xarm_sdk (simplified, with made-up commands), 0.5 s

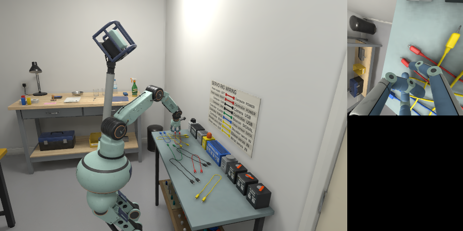R 494 494 41, 11 48 -87, -22 -84 -49, 26, tips 0 28 103, 15 9 147, -15 9 147. Base. Camera 4 -1278 795, 24 92 -32, 97 -25 3
arm.set_servo_cartesian([494.0, 494.3, 40.6, -150.6, 1.0, -14.2])
arm.set_gripper_position(155)
arm.move_thumb(0.0, 28.2, 102.6)
arm.move_index(15.0, 8.8, 146.8)
arm.move_middle(-15.0, 8.8, 146.8)
base.move(0.0, 0.0, 0.0)

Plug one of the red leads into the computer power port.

arm.set_servo_cartesian([496.1, 497.1, 20.9, -151.7, 0.4, -14.6])
arm.set_gripper_position(153)
arm.move_thumb(0.0, 28.1, 102.3)
arm.move_index(14.7, 8.8, 146.7)
arm.move_middle(-14.7, 8.8, 146.7)
base.move(-0.1, 0.2, 0.0)
